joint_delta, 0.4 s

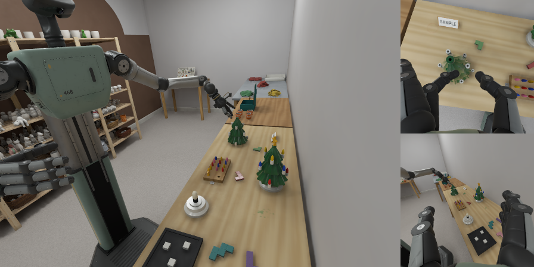R joints 21 63 -7 94 -63 50 132, 534 -279 492, 22 97 -11, 97 -23 -3, 126, tips 0 -75 145, 23 74 147, 0 74 147, -23 74 147. L joints -15 58 33 72 -56 -19 149, 468 748 228, 57 17 -80, 30 -95 1, 30, tips 0 25 145, 23 -101 130, 0 -23 147, -23 -99 132. Torso joints 925. Base. Camera 1010 -387 688, -53 73 -42, 83 55 -9

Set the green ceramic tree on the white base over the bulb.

R501500499500500500500500 L531513473461504513485501t500499500i500498499m500500500r500495496 B500500500
